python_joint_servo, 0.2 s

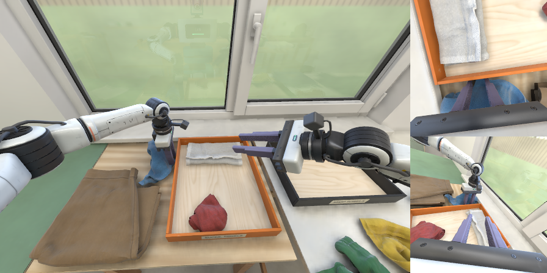R joints 56 70 -61 129 -106 33 -9, 482 -109 216, 54 70 -47, 84 -49 23, 39. L joints 80 21 -91 61 -96 79 -47, 589 148 20, 3 -3 -100, -100 -4 -3, 36. Torso joints 293. Base. Head 0 41. Camera 154 0 530, 75 0 -66, 0 -100 0
right.servo_j([0.980, 1.215, -1.060, 2.247, -1.848, 0.575, -0.153])
right.gripper.move(0.039)
left.servo_j([1.396, 0.368, -1.589, 1.063, -1.669, 1.374, -0.824])
left.gripper.move(0.036)
torso.move(0.293)
base.move(0.000, 0.000, 0.000)
head.move(0.001, 0.720)

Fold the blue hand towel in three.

left.servo_j([1.394, 0.371, -1.589, 1.064, -1.670, 1.371, -0.824])
